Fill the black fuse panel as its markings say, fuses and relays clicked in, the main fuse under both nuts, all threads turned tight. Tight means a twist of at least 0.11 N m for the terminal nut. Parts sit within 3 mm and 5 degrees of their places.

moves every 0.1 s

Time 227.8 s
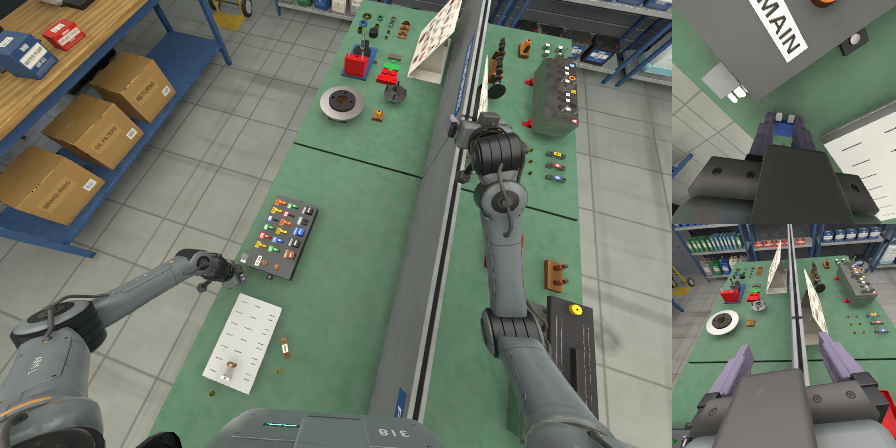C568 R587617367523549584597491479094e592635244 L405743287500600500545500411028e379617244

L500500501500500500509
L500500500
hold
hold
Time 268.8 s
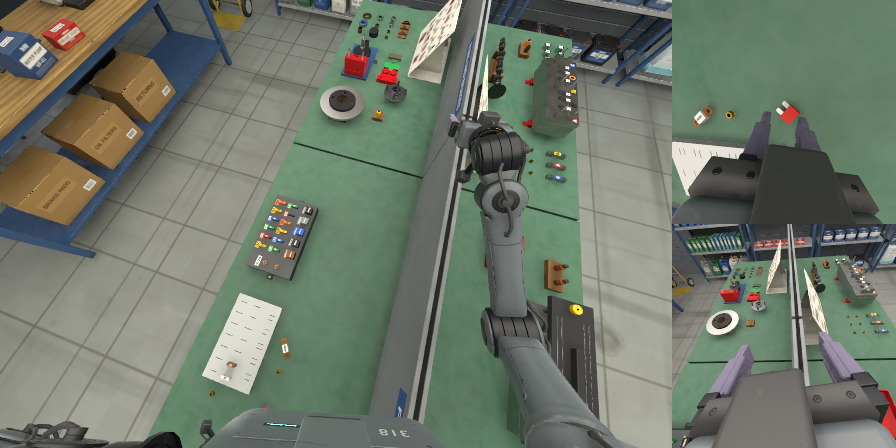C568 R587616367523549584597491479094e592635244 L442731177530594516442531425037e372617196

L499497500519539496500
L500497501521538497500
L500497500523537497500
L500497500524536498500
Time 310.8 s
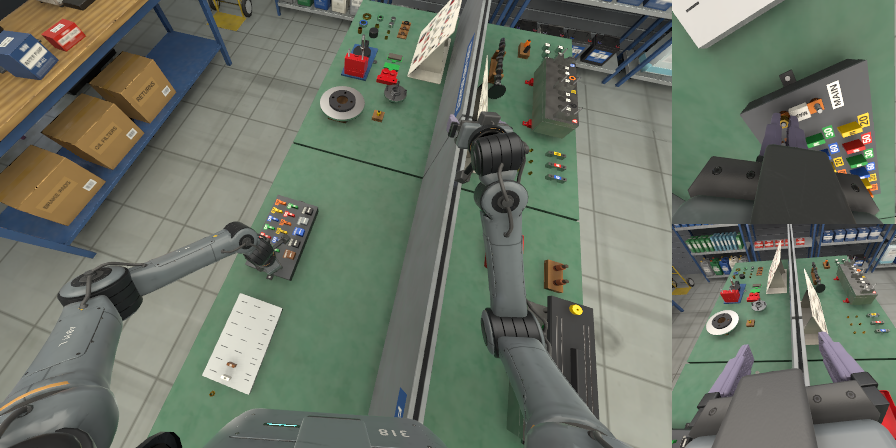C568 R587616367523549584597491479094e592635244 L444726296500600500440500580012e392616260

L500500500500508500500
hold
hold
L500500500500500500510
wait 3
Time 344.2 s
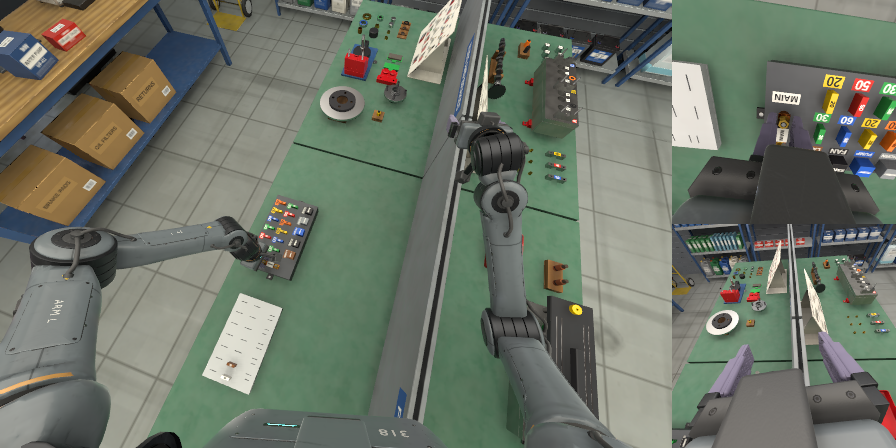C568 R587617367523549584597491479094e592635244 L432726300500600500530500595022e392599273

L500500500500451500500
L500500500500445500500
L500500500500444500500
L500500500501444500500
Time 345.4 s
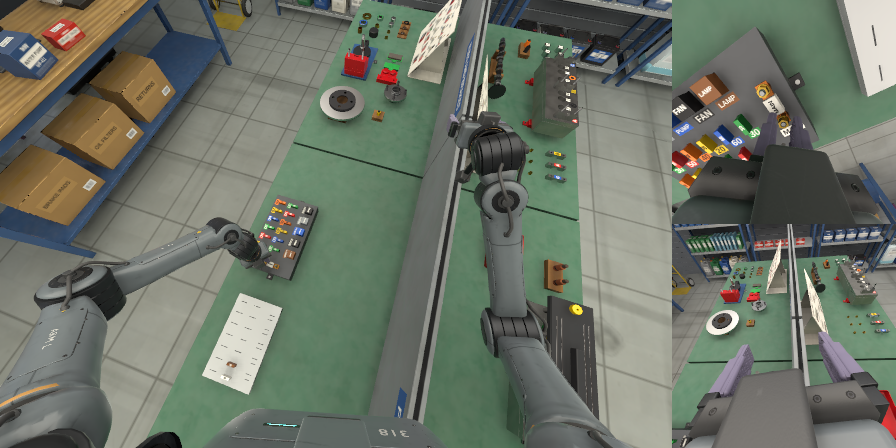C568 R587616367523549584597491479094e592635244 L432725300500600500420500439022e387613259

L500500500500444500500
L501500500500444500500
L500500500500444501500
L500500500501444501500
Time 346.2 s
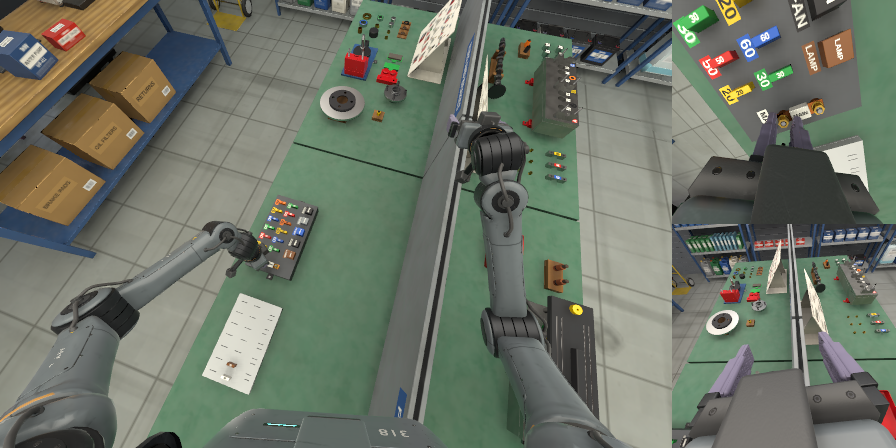C568 R587616367523549584597491479094e592635244 L432725300500600500563500422022e388622250

L501500501500444500500
L499500499500444500500
L500500500500444500500
L500500500500444500500
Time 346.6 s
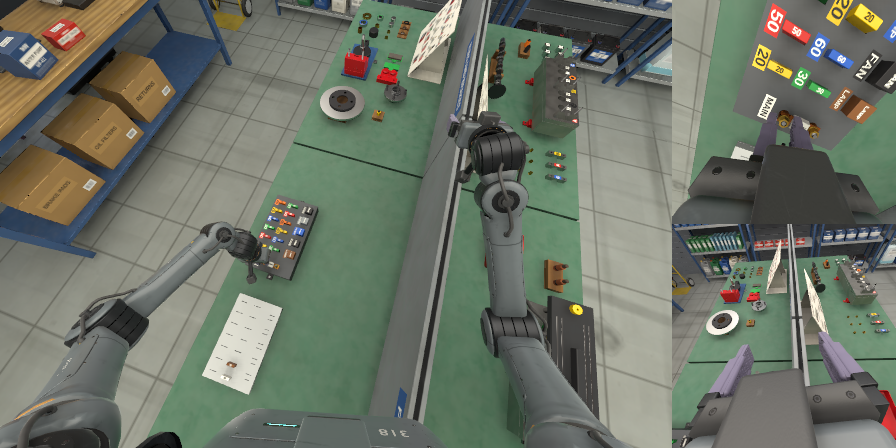C568 R587616367523549584597491479094e592635245 L432725300500600500600500507022e391627245

L501500500501444500500
L500500499500445500500
L500500500500447500500
L500500501500459500500e507507492
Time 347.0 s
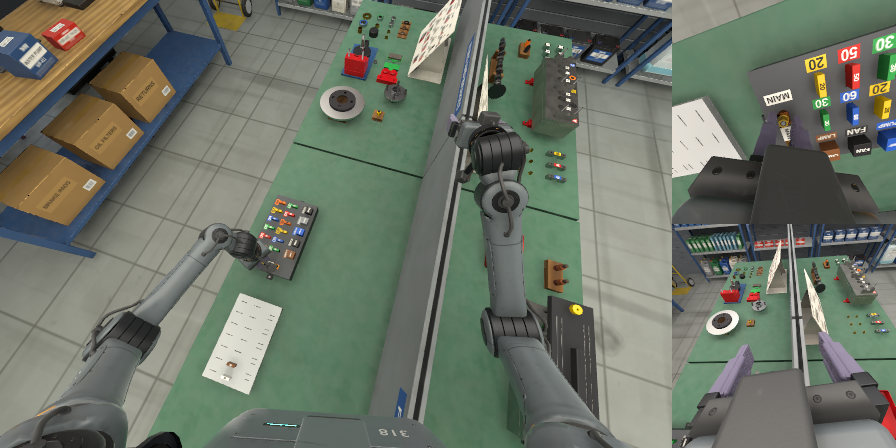C568 R587616367523549584597491479094e592635244 L432725300500600500564500577022e395633239

L500501499500474500500
L499500500500487501500
hold
hold
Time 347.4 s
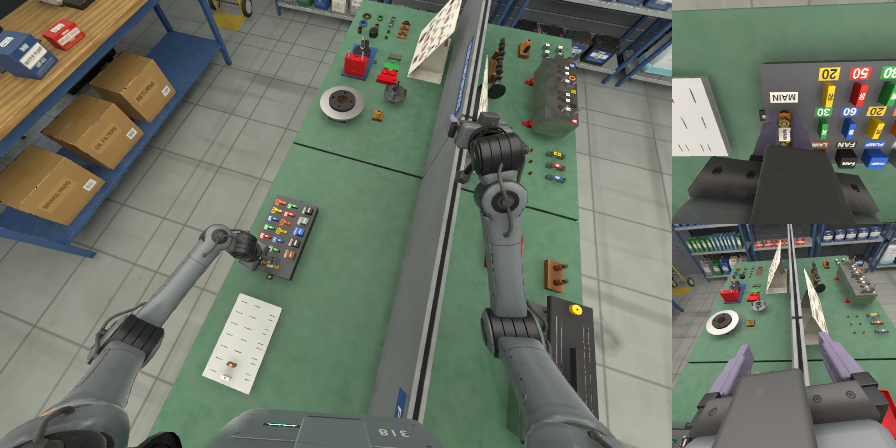C568 R587617367523549584597491479094e592635244 L432725300499600500550501586022e396634238

hold
L500500500501500500478
hold
hold
hold
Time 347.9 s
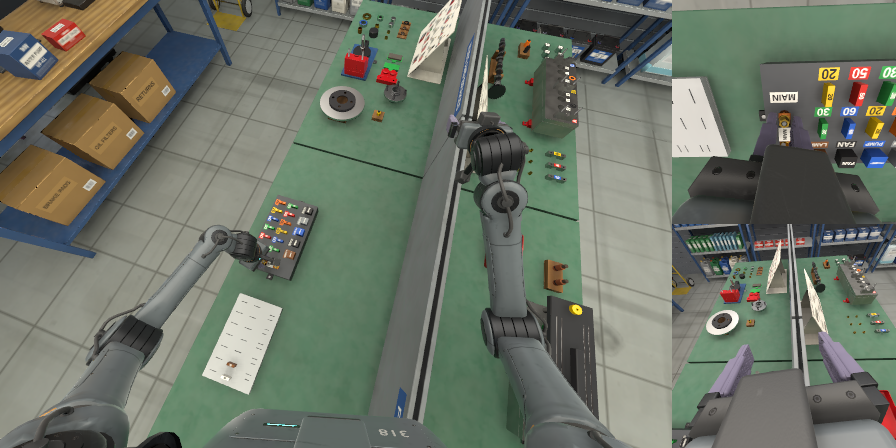C568 R587617367523549584597491479094e592635244 L432725300499600500550500586019e396634237

hold
hold
L500500500499502500500
L500500500499509500500
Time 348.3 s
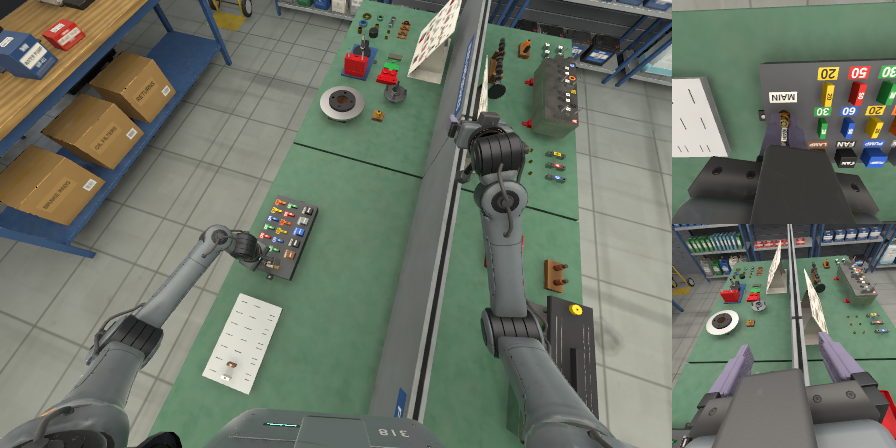C568 R587617367523549584597491479094e592635244 L432725300499600500551500586012e396634238

L500500500500519500500
L500500500500535500500
L500500500500549500500
L500500500500554500500
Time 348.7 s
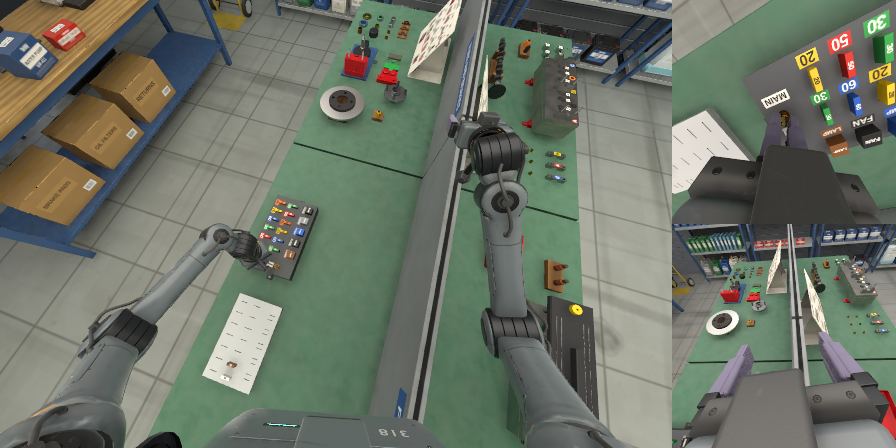C568 R587617367523549584597491479094e592635244 L432725300499600500586500551012e393631241

L500500500499556500500
L500500500499556500500
L500500500500556500500
L500500500500556500500e494487514
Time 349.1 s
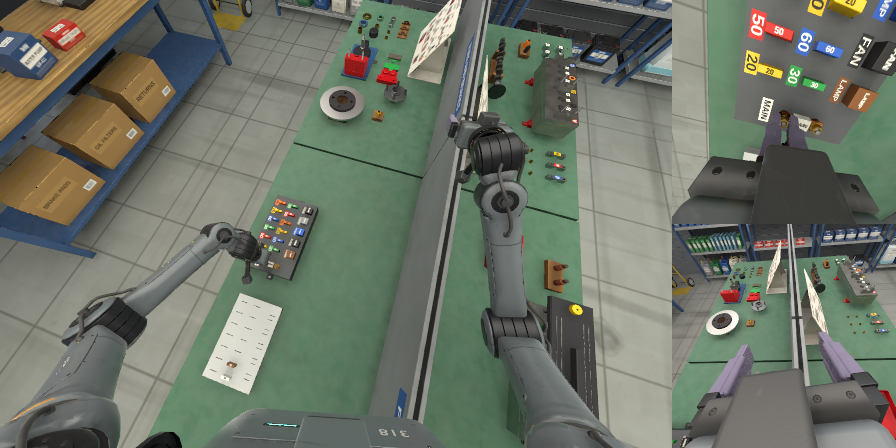C568 R587617367523549584597491479094e592635244 L432725300500600500595500469012e390626246

L501500500500556500500
L501500500500556500500
L501500500500556500500
L501500500500556500500
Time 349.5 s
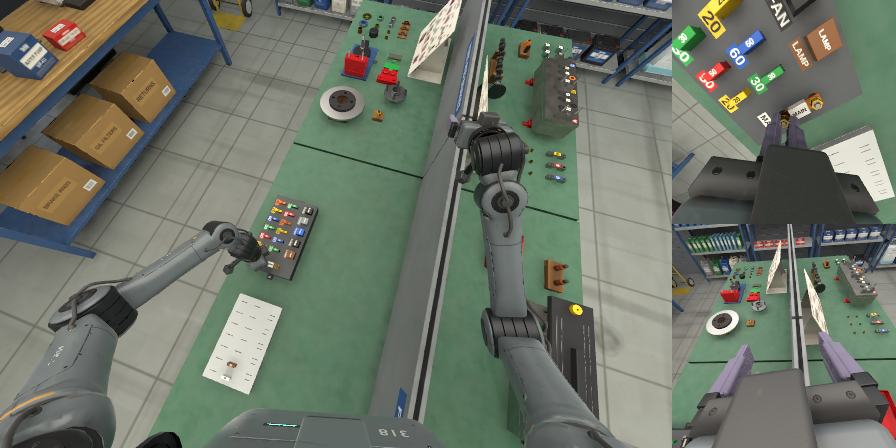C568 R587617367523549584597491479094e592635244 L432725300500600500549500413012e388620251

L501500500500556501500
L501500500500556501500
L501500500500556500500
L501500500499556500500
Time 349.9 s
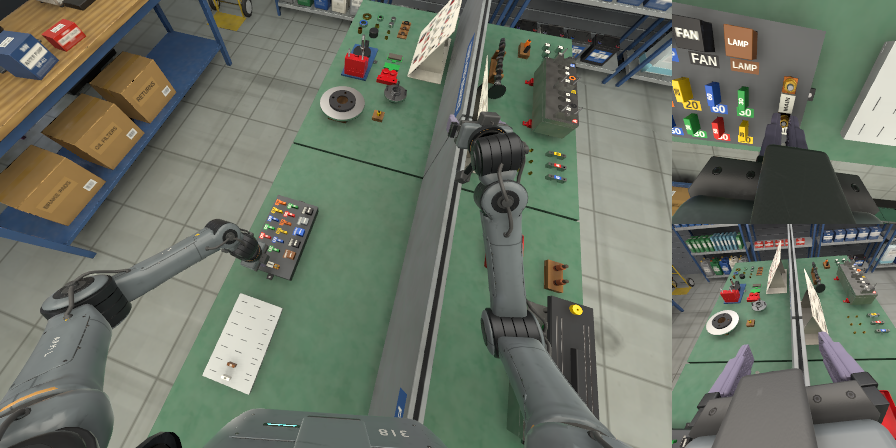C568 R587617367523549584597491479094e592635244 L432725300499600500466500406012e387616256

L501500500499556500500e500488513
L501500499500556500500
L501500499500556500500
L501500499499556500500
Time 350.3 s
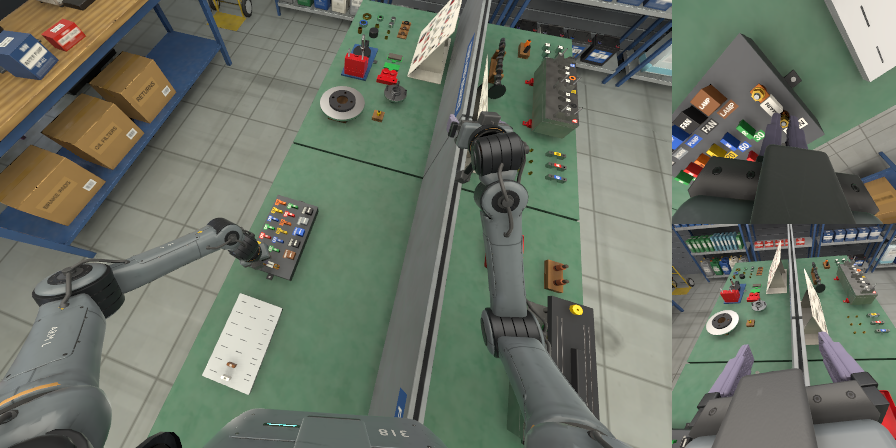C568 R587616367523549584597491479094e592635244 L432725300500600500404500473012e387611261

L501500499499556500500
L501500499500556500500
L500500499500556500500e504487514
L500500499499556500500
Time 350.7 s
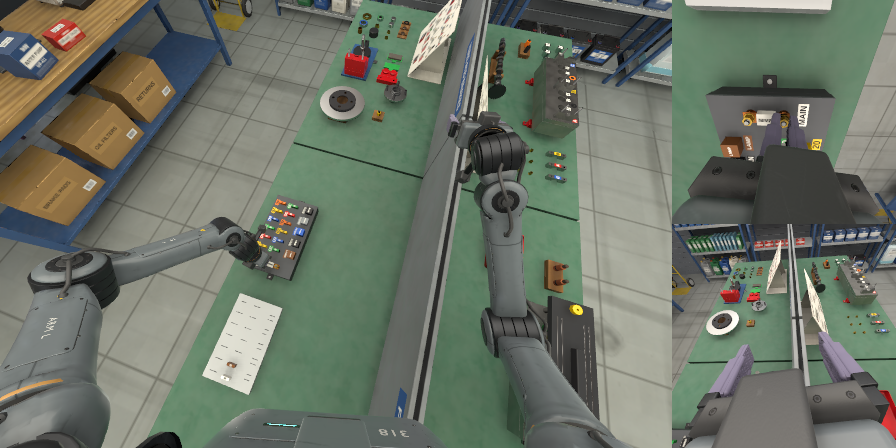C568 R587616367523549584597491479094e592634244 L432725300500600501416500555012e388606266

L500500499499556501500
L500500499500556501500
L500500499500556500500
L500500500499556500500
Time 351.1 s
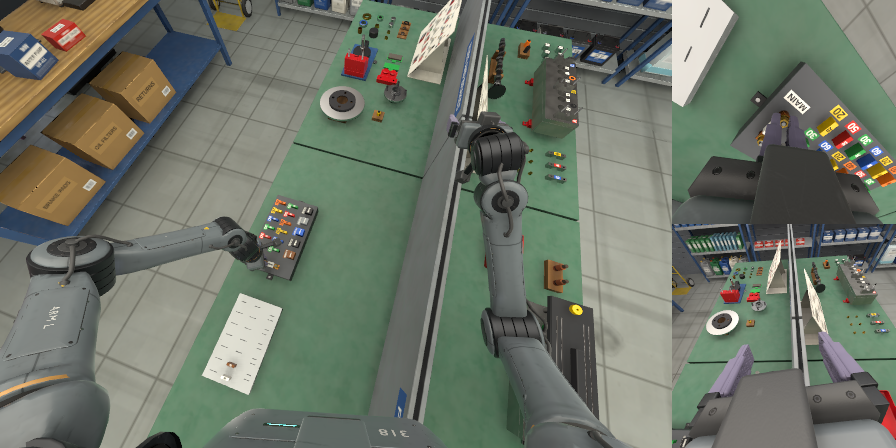C568 R587616367523549584597491479094e592635244 L432725300500600501486499599012e390601271

L500500500499553500500
L500500500500541500500
L500500500500527500500
L500500500500513500500
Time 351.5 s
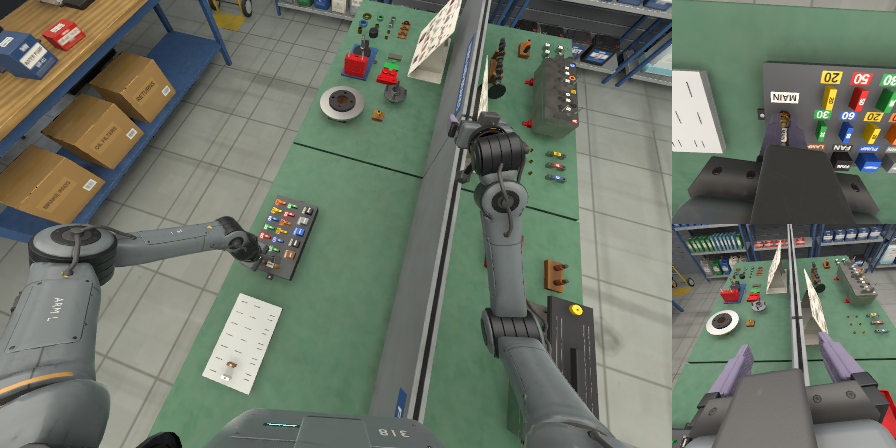C568 R587616367523549584597491479094e592635244 L432725300500600500544500590012e392598274

L500500500500504500500
hold
hold
L500500500500500500510
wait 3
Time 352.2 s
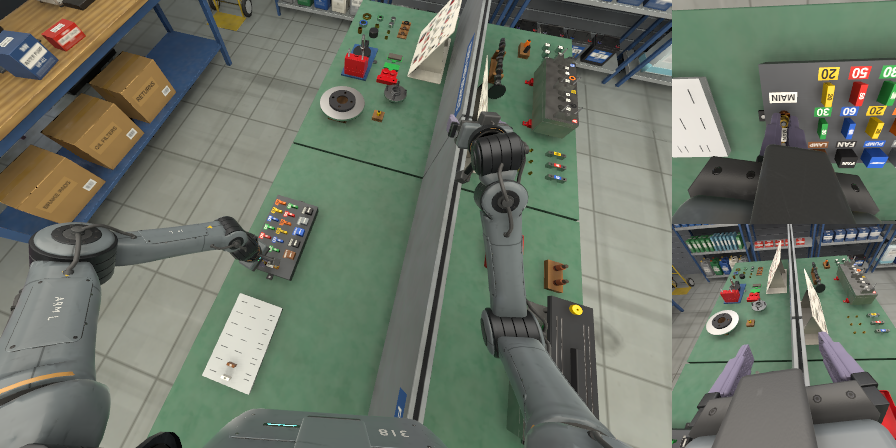C568 R587616367523549584597491479094e592635244 L432725300500600500551500586012e392597275

hold
hold
L500500500500495500500
L500500500500486500500
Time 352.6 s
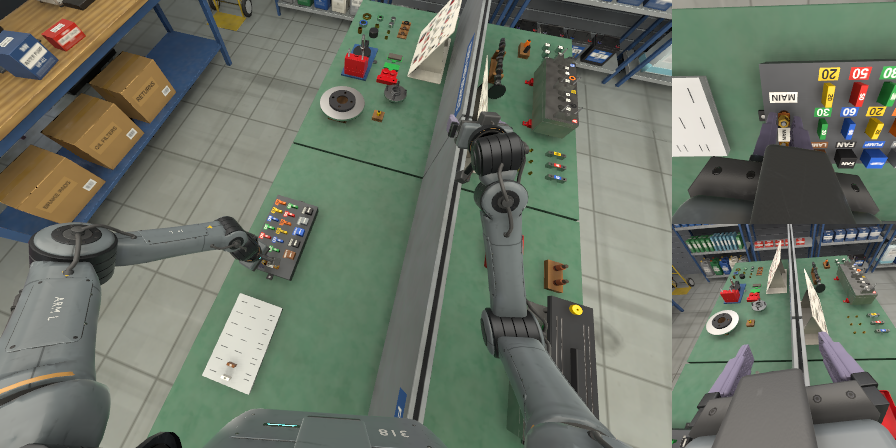C568 R587616367523549584597491479094e592635244 L432725300500600500548500588022e392598274

L500500500500472500500
L500500500500457500500
L500500500500448500500
L500500500500445500500
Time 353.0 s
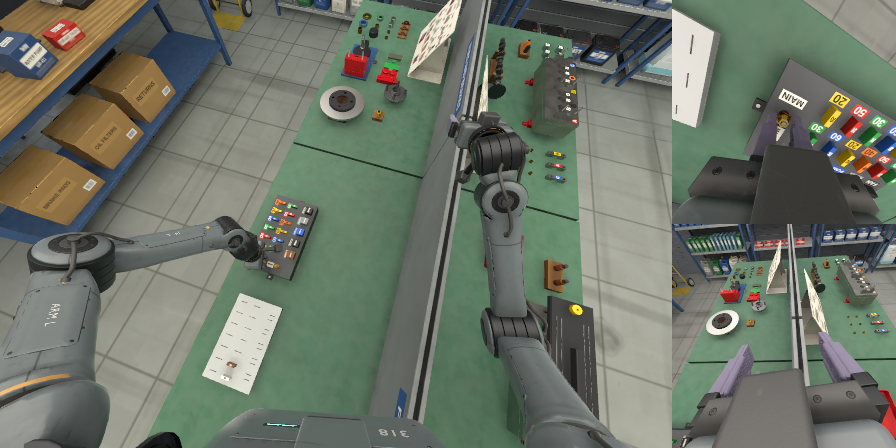C568 R587616367523549584597491479094e592635244 L432725300500600500491500600022e390601271

L500500499500444500500
L499500500500444500500
L500500500500444500500
L500500500500444500500
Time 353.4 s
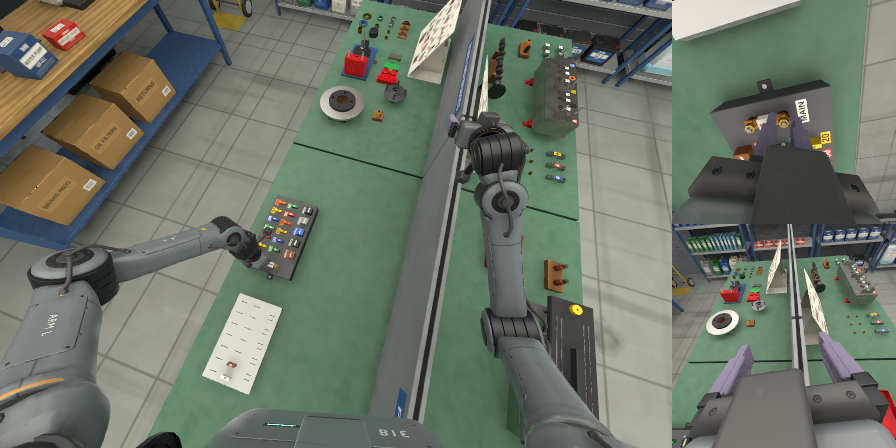C568 R587616367523549584597491479094e592635244 L432725300500600500419500559022e388606265

L500501500500444500500
L500501500500444501500
L500500500500444501500e499508492
L501500500501444500500
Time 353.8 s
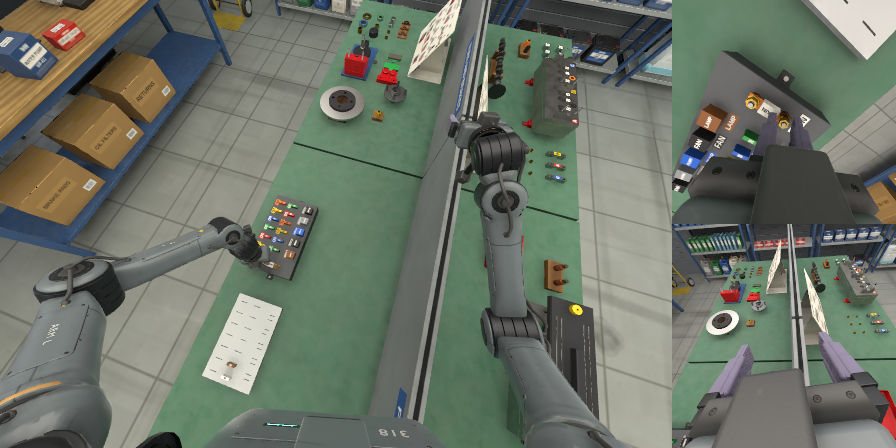C568 R587616367523549584597491479094e592635244 L432725300500600500401499488022e387611261

L500500501501444500500
L500500499500444500500
L500500500500444500500
L500500500500444500500
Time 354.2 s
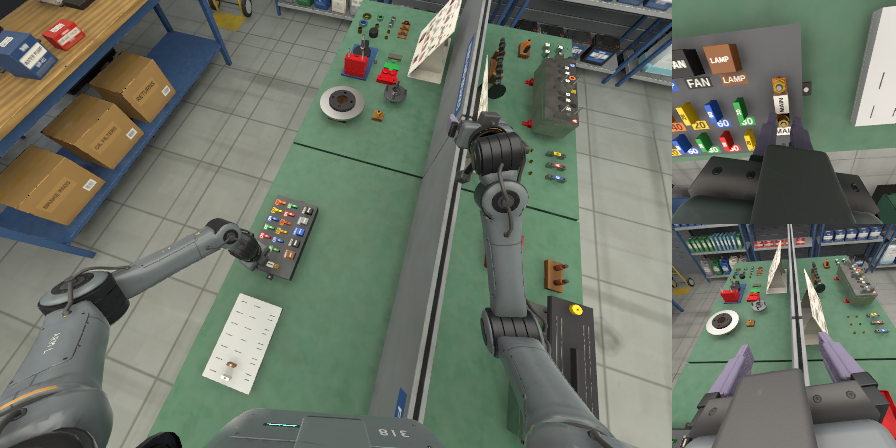C568 R587616367523549584597491479094e592635244 L432725300500600500444500417022e387616256

L500500500500444500500
L500500500500444500500
L500500500500444500500
L500500500500445500500e502509491
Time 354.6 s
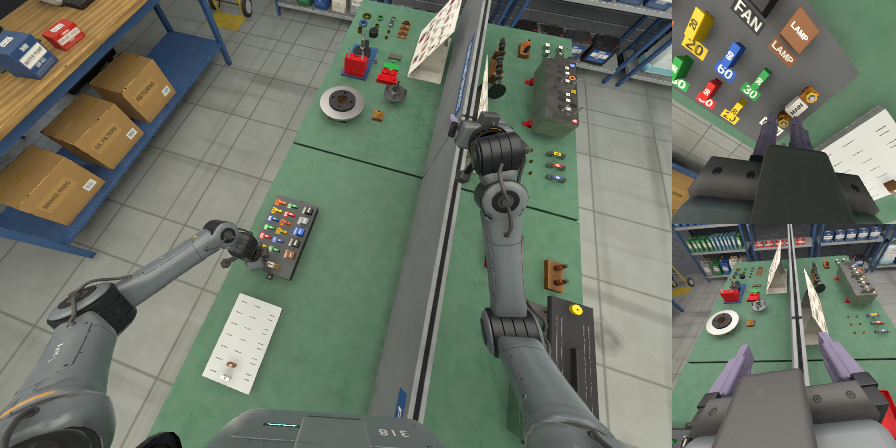C568 R587616367523549584597491479094e592635244 L432725300500600500535500406022e388621251

L501500500501445500500
L501500500501444500500
L500501499500444500500
L499501500500444500500
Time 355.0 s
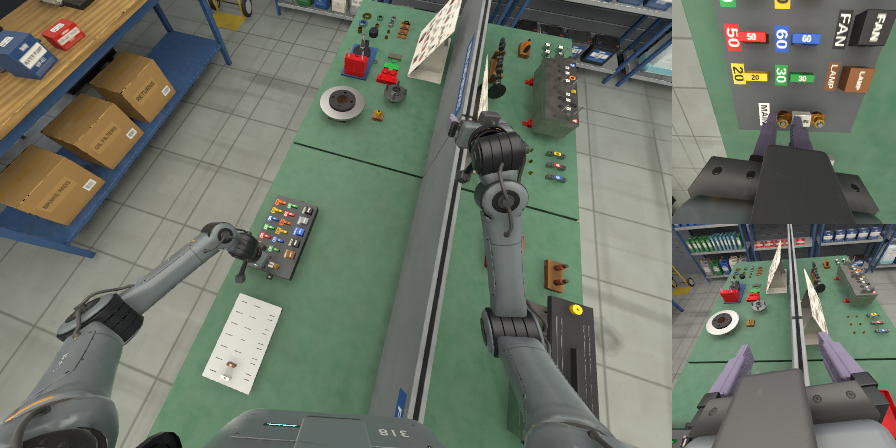C568 R587616367523549584597491479094e592635245 L432725300500600500593500464022e390625246

L500500501500444500500
L500500500500444500500
L501500500500444500500e508510489
L500500499500444500500
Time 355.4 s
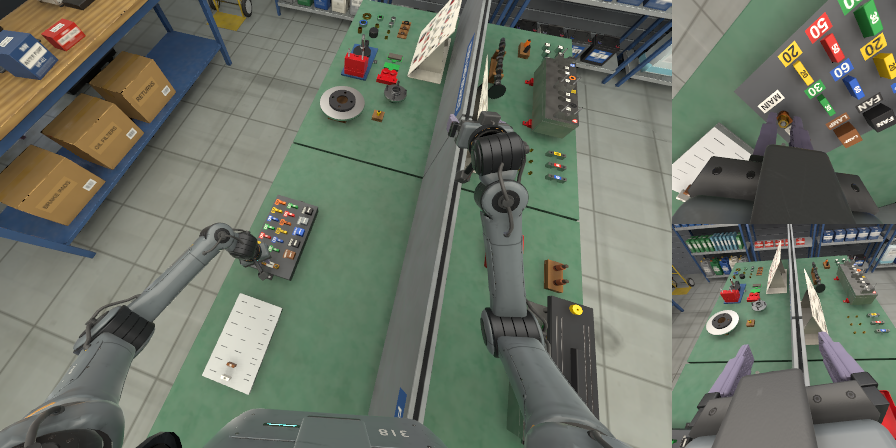C568 R587616367523549584597491479094e592634244 L432725300500600500588500547022e393630241

L500500500500452500500
L500500500500466500500
L500500501501481500500
L500500500501492500500
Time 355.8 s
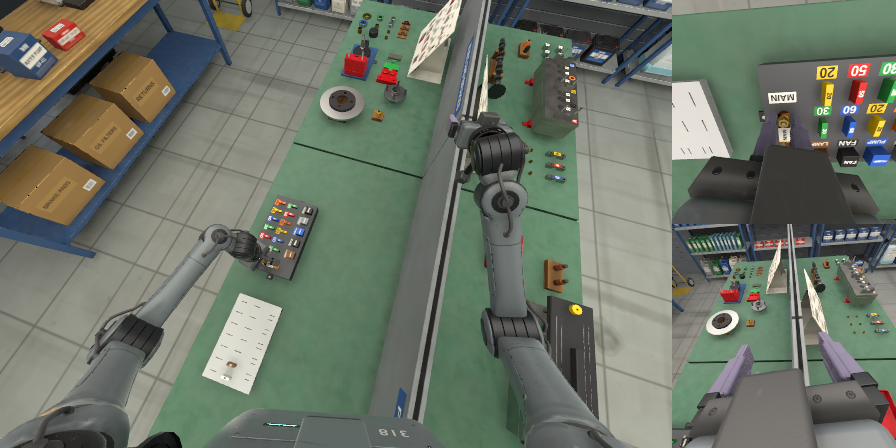C568 R587617367523549584597491479094e592635244 L432725300500600500552500586022e396634237

hold
hold
hold
L500500500500501500478
hold
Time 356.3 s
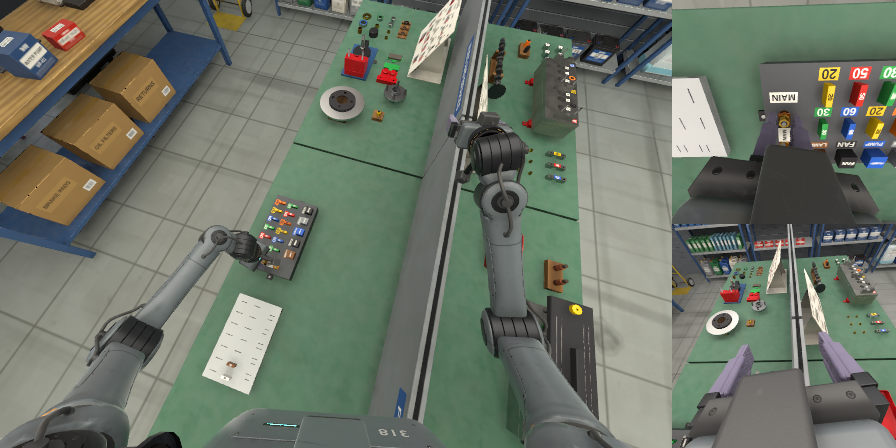C568 R587617367523549584597491479094e592635244 L432726300500600500550500586022e396634237

hold
hold
hold
hold
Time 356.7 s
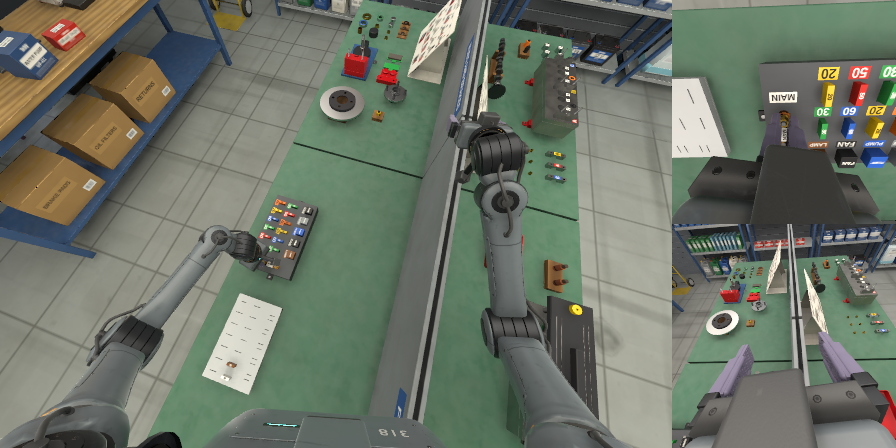C568 R587616367523549584597491479094e592635244 L432725300500600500551500586012e396634237

L500500500500504500500
L500500500500513500500
L500500500499527500500
L500500500499543500500
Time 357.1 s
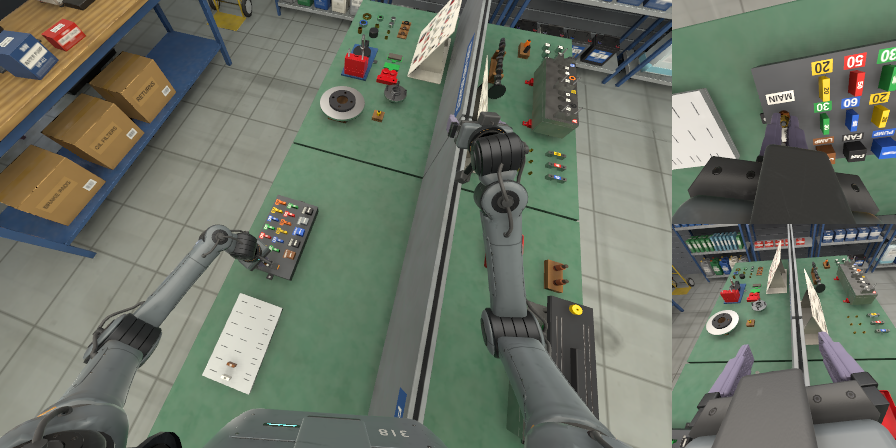C568 R587617367523549584597491479094e592635244 L432726300500600500568500573012e395633239

L500500500500553500500
L500500500500555500500
L500500500500556500500e491486515
L500500500500556500500
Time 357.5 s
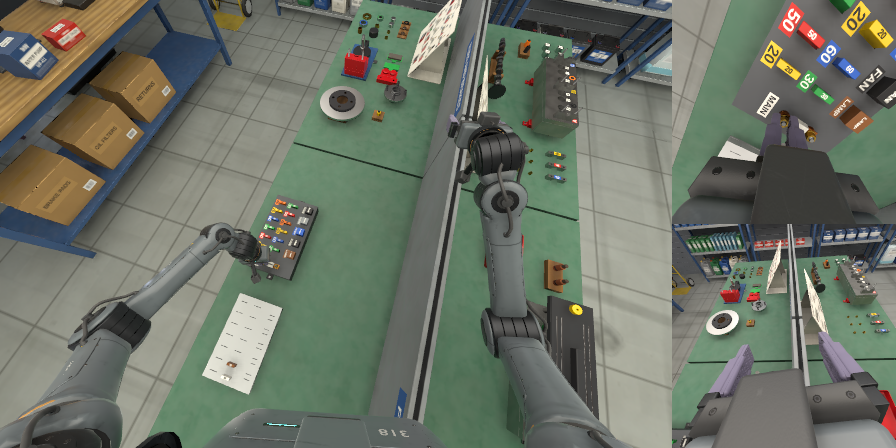C568 R587617367523549584597491479094e592635244 L432726300500600500599500511012e391627244

L500500500500556500500
L500500500500556500500
L501500500500556501500
L501500500500556501500
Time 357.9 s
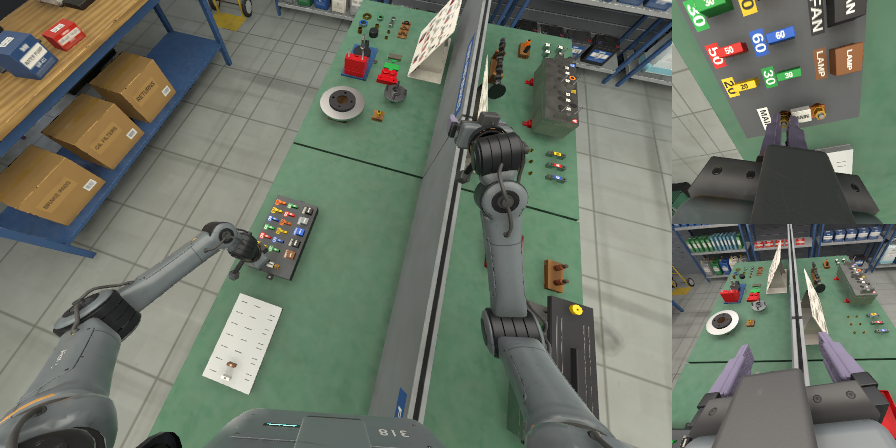C568 R587616367523549584597491479094e592635244 L432726300500600500566500425012e388622249

L501500500500556500500
L501500500500556500500
L501500500500556500500
L501500500500556500500e498487513
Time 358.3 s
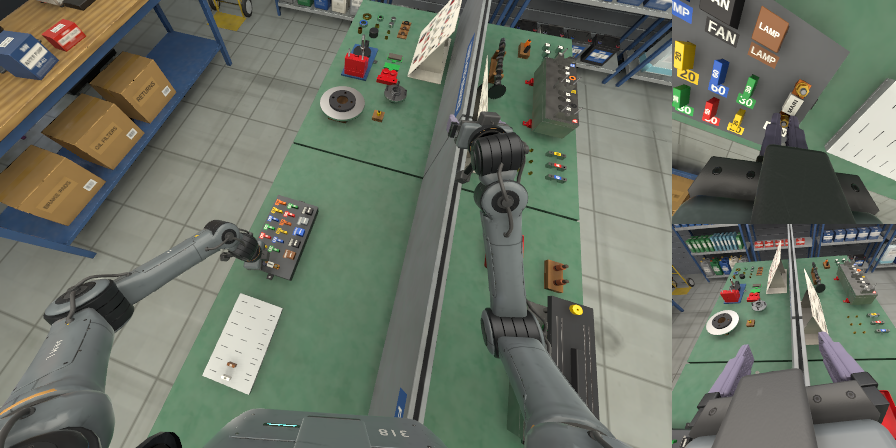C568 R587616367523549584597491479094e592635244 L432726300500600500487500401012e387618254

L501500500500556500500
L501500499499556500500
L501500499499556500500
L501500499500556500500
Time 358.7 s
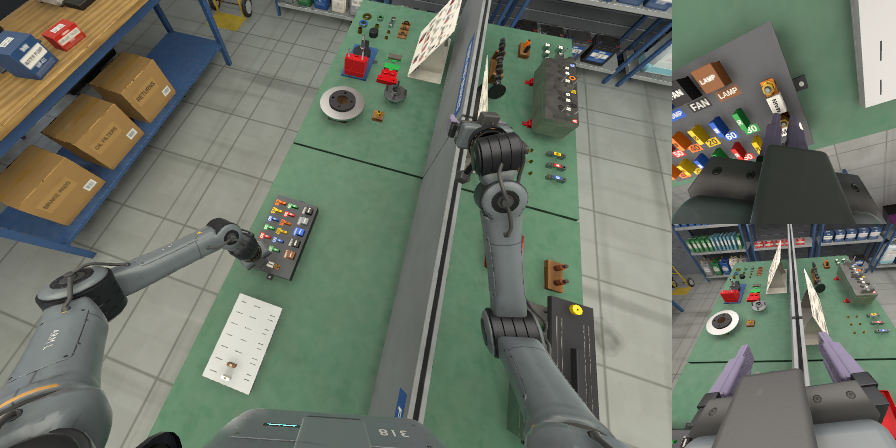C568 R587616367523549584597491479094e592635244 L432726300500600500417500445012e387613259

L501500499500556500500
L501500499500556500500
L501500499500556500500
L500500499500556501500
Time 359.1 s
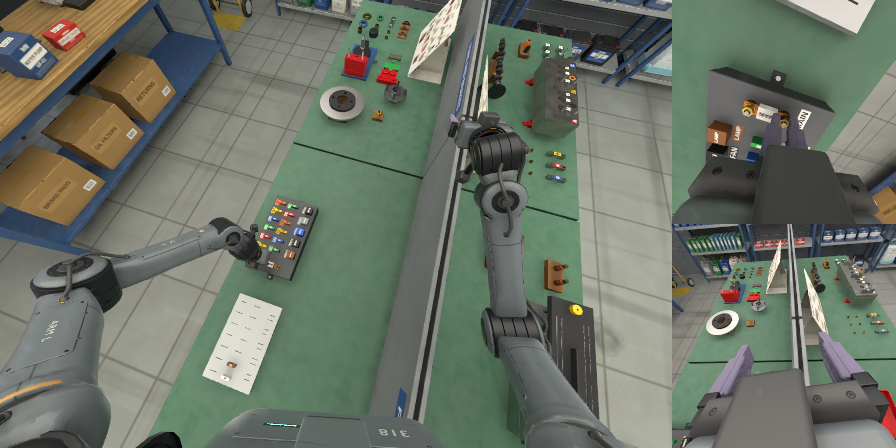C568 R587616367523549584597491479094e592635244 L432726300500600500401500516012e387608263

L500500499500556501500e504487514
L500500499499556500500
L500500499499556501500
L500500499500556501500
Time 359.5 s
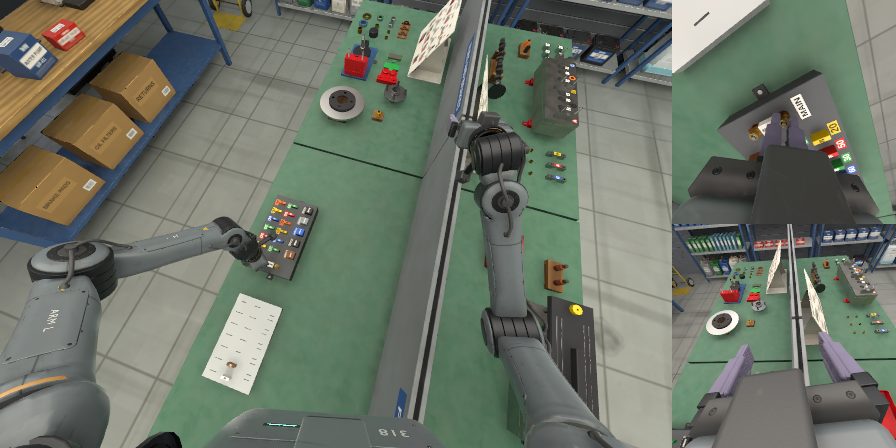C568 R587616367523549584597491479094e592635244 L432726300500600500447500585012e389603269

L500500499500556500500
L500500500499556500500
L500500500499548500500
L500500500500534500500
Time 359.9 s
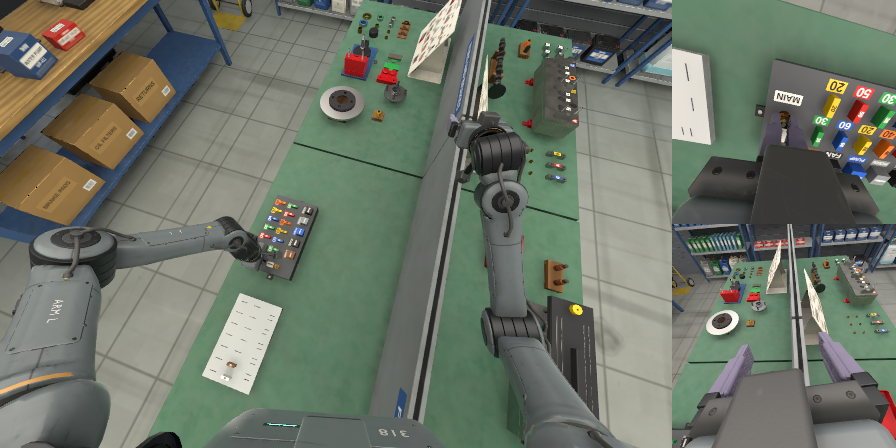C568 R587616367523549584597491479094e592635244 L432726300500600500527500596012e392599274

L500500500500519500500
L500500500500508500500
hold
hold
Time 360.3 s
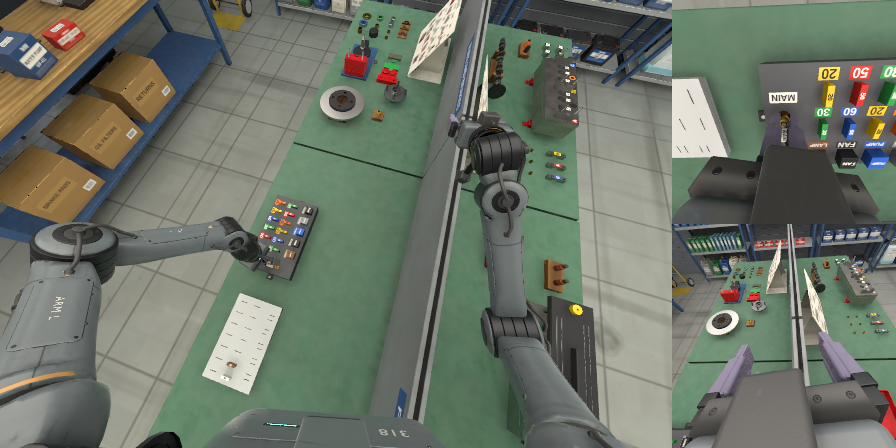C568 R587616367523549584597491479094e592635244 L432726300500600500551500586012e392598275

L500500500500499500510
hold
hold
hold
L500500500500499500500
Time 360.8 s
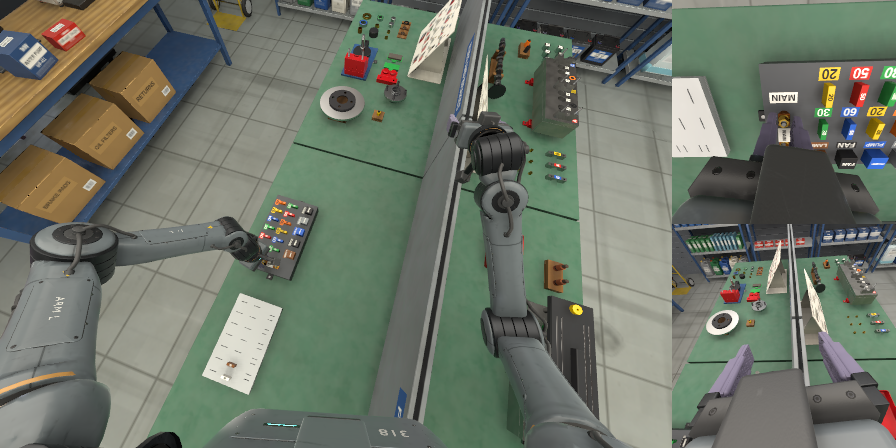C568 R587616367523549584597491479094e592635244 L432726300500600500550500587022e392598275

L500500500500491500500
L500500500500480500500
L500500500500465500500
L500500500500452500500
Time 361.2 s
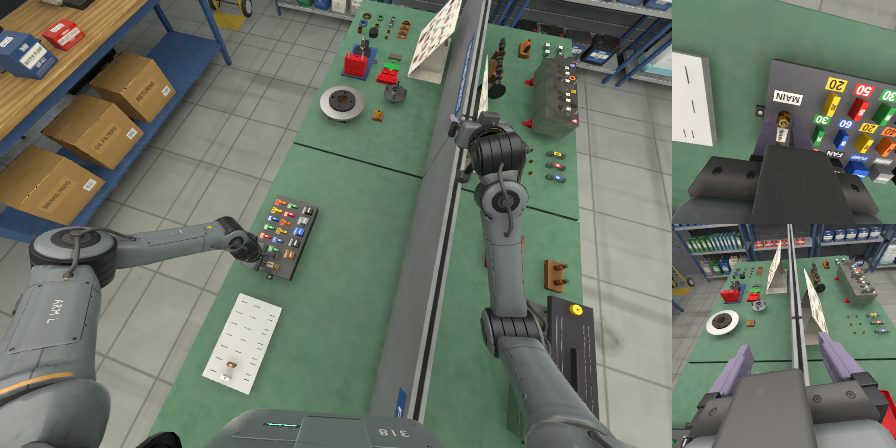C568 R587616367523549584597491479094e592635244 L432726300500600500521500598022e391600273

L500500500500446500500
L500500500500444500500
L499500500500444500500
L499500500500444500500
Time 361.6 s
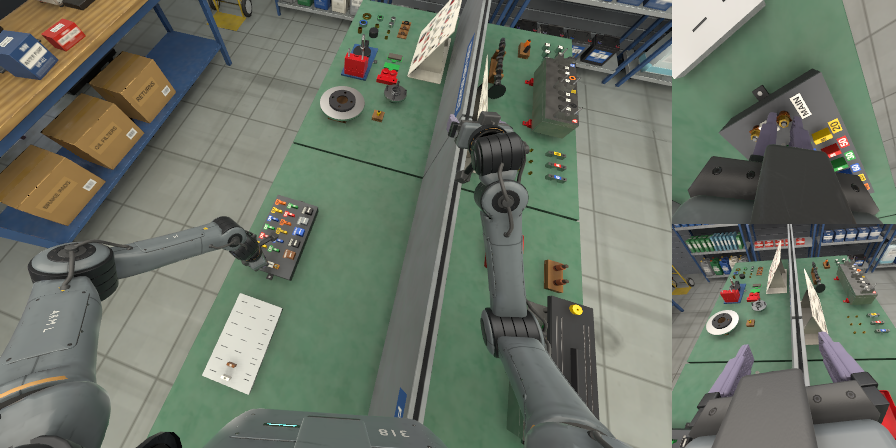C568 R587616367523549584597491479094e592635244 L432726300500600500442500581022e389605267

L500500500500444500500
L501500500500444500500
L500500500501444501500e499508492
L500500500500444501500
